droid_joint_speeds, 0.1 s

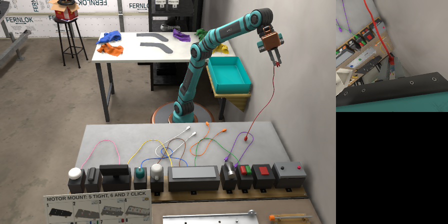R joints -36 10 44 -3 80 44, 657 421 580, 62 38 -69, -3 88 47, 13. Camera 1807 1 1209, -76 -6 -65, -9 100 1

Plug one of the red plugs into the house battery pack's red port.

[-0.35, -0.19, 0.39, -0.29, 0.01, 0.17, 1.00]
